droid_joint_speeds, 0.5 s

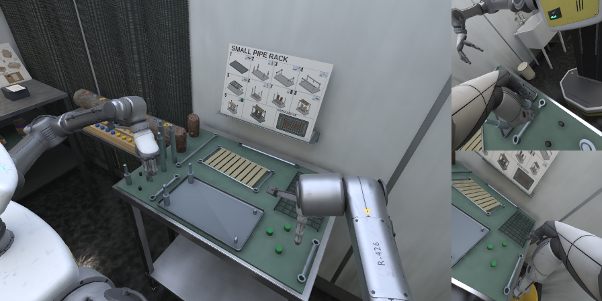R joints 40 107 -26 108 -84 64 -155, 519 -431 206, 0 0 -100, 100 0 0, 104, tips 9 -10 133, 25 112 135, 7 113 135, -11 113 131. L joints 63 56 -38 119 115 -84 -36, 505 121 117, 0 0 -100, 38 93 0, 13, tips 16 -34 134, 26 -65 136, 7 -61 134, -11 -47 61. Torso joints 662. Base. Camera 40 -458 745, 70 39 -60, 52 -85 4

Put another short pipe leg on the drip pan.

[0.01, 0.00, 0.01, 0.00, 0.00, 0.01, 0.00, 0.00, 0.000, 0.000, 0.000, 0.000, 0.000, 0.000, 0.000, 0.000, 0.000, 0.000, 0.000, 0.000, 0.32, -0.37, -0.29, -0.13, -0.52, 0.29, 0.80, 1.00, -0.002, -0.001, 0.001, 0.000, 0.000, 0.000, 0.000, -0.002, 0.000, 0.000, 0.000, 0.000, -0.004, 0.000, 0.000, 0.000]
